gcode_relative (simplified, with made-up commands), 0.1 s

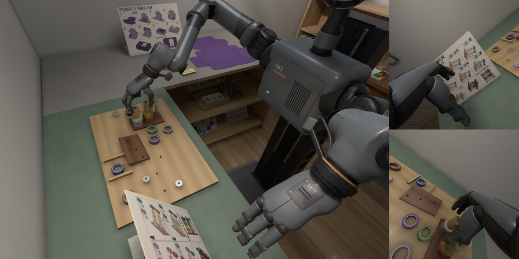R 596 -270 136, 0 2 -100, 100 -4 0, 62, tips 17 8 123, 27 86 125, 6 86 125, -13 40 65. L 498 322 269, 0 0 -100, -100 0 0, 96, tips 17 13 122, 29 -106 123, 6 -107 125, -18 -107 121. Base. Camera 707 388 660, -34 -62 -71, -90 44 5

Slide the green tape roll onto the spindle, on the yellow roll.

T1 G91 G1 X-6.7 Y9.1 Z-18.1 A-0.1 B-0.3 C5.5 S62.4
